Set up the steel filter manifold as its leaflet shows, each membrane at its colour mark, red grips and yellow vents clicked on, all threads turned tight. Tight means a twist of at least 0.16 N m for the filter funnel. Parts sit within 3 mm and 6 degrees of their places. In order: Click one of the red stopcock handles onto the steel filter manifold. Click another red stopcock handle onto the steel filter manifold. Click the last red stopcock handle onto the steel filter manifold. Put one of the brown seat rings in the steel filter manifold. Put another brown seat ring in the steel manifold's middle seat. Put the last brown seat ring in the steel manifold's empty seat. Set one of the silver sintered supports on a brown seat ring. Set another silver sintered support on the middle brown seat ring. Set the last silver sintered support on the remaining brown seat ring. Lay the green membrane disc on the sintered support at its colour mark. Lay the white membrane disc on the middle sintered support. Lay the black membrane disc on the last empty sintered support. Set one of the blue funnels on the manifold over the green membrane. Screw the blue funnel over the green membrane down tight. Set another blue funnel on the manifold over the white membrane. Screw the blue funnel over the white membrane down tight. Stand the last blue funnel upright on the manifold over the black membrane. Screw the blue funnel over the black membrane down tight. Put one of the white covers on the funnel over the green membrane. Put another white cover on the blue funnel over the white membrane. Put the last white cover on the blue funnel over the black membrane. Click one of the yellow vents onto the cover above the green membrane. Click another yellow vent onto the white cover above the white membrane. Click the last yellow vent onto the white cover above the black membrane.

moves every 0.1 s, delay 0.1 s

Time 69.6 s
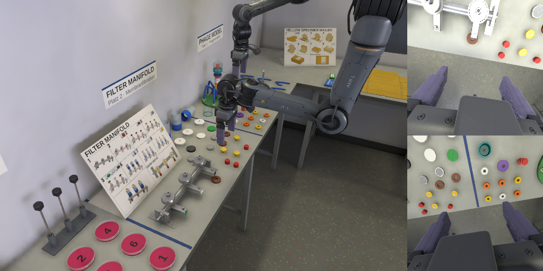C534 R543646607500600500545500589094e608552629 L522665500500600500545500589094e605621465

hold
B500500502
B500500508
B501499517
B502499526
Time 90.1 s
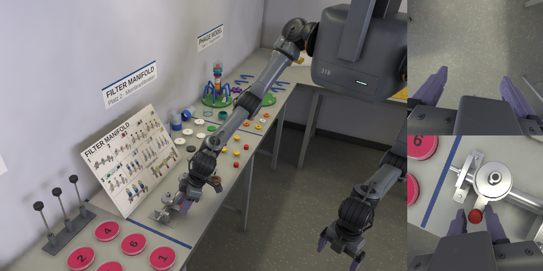C534 R480710447462592495486500599034e545645527 L604711394500600500434500575094e668666458

R522480513498508498500
R532486524498513497500
R538492532497517495500
R539498537496520494500
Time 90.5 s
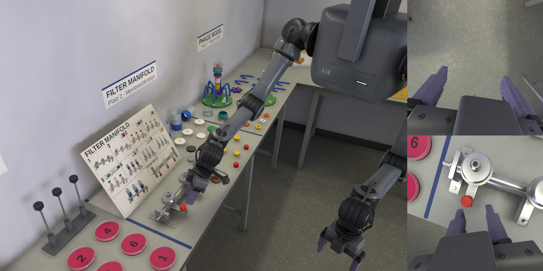C534 R489702453464593497498503600037e551651535 L604711394500600500434500575094e668666458

R538501539497522494500
R537503541497525495500
R536504542497526495500
R535505543498526495500e528512529
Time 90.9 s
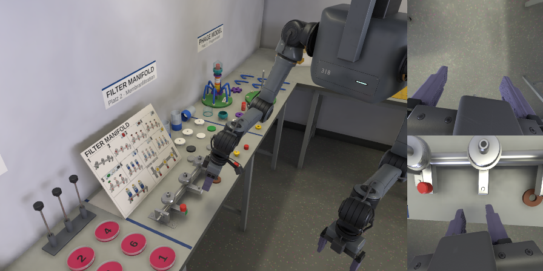C534 R505702470472596502532508595037e564660548 L604711394500600500434500575094e668666458

R535505543499527495500e527509529
R534506543499527495500e524506531
R532507544500527496500e523503533
R531507545501526496500e522500534
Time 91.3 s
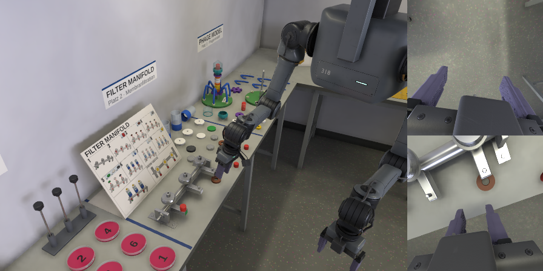C534 R520704489481598508567506574037e575665562 L604711394500600500434500575094e668666458

R530506545501525497500e522497535
R529506545501524498500e522495536
R528507546502522498500
R527507546502519498500
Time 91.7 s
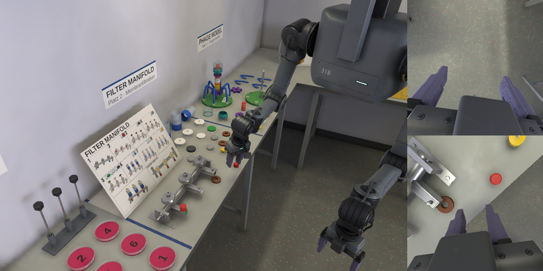C534 R533706510490598515590503543037e585664578 L604711394500600500434500575094e668666458

R525507546502516499500
R523507547502510500500
R521506548
R519506548
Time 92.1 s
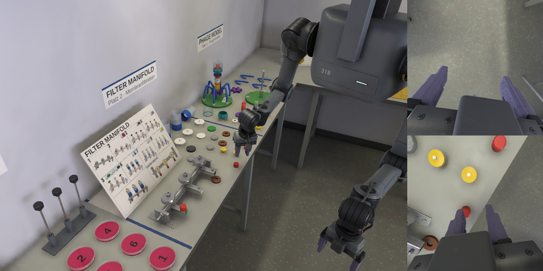C534 R544709531496598519598500521037e597658595 L604711394500600500434500575094e668666458

R517505547
R513504542
R508503535
R504502524
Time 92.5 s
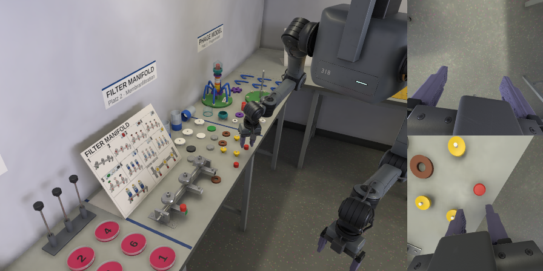C534 R551711549496598519598500521037e614648606 L604711395500600500434500575094e668666458

R502501514
R500501506500500500500
R500500502
R500500500
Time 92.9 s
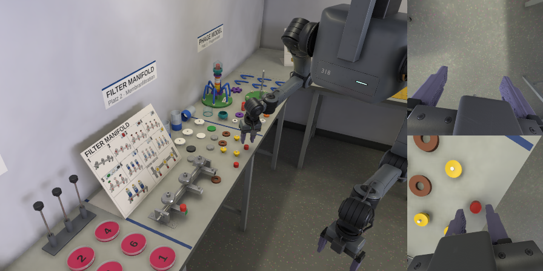C534 R552712559496598519598500521037e623646605 L604711395500600500434500575094e668666458

hold
R500501500
R500507500
R500513500
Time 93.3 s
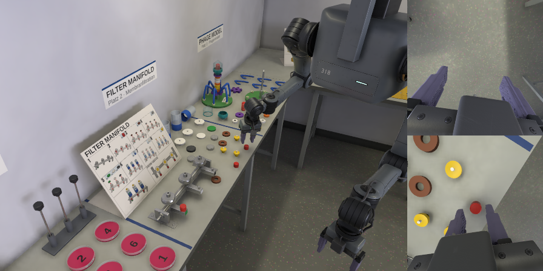C534 R552712559496598519598500521037e623645605 L604711395500600500434500575094e668666458

R500517500
R500517500
R500513500
R500508500
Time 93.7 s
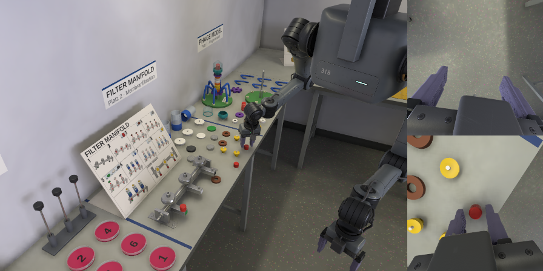C534 R552719559496598519598500521037e623647603 L604711394500600500434500575094e668666458

hold
hold
R500500500500500500475
hold
hold
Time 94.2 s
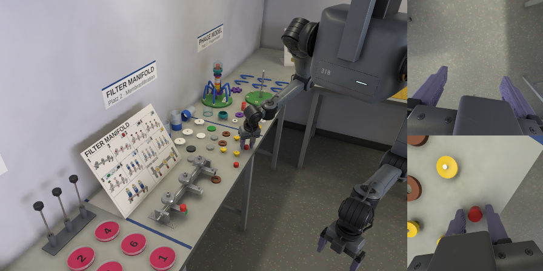C534 R552721559496598519598500521037e624647602 L604711394500600500434500575094e668666458

hold
hold
hold
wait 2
R500495500
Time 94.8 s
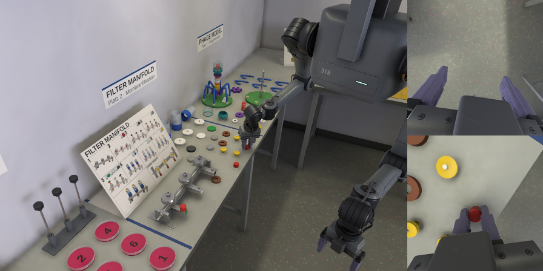C534 R552721559496598519598500521022e624647602 L604711394500600500434500575094e668666458

R499489498500499500500
R492480488500495499500
R483474476499490499500e478511497
R474476466499486499500e471519488
